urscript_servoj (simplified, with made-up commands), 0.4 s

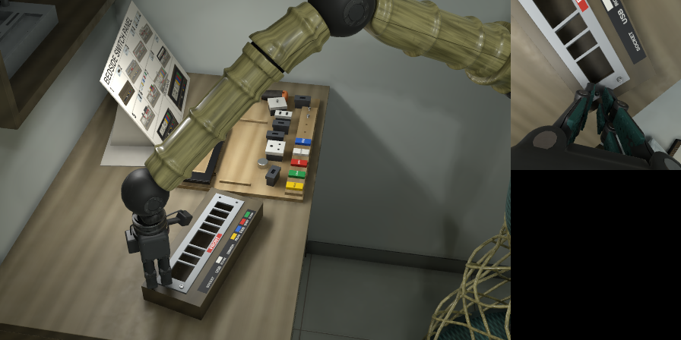R joints 120 4 7 71 -11 -50 12, 927 -212 852, 0 0 -100, 8 100 0, 16. Torso joints 584. Base. Camera 1052 649 1868, -28 -70 -65, -93 36 0
servoj([2.1002, 0.0707, 0.1267, 1.2371, -0.1899, -0.8745, 0.2057])
rq_move(220)
set_torso([0.584])
set_base([0.000, 0.000, 0.0000])

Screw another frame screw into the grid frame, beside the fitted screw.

servoj([2.0826, 0.1726, 0.2930, 1.2503, -0.4339, -0.8987, -0.5031])
set_base([0.000, 0.000, 0.0002])
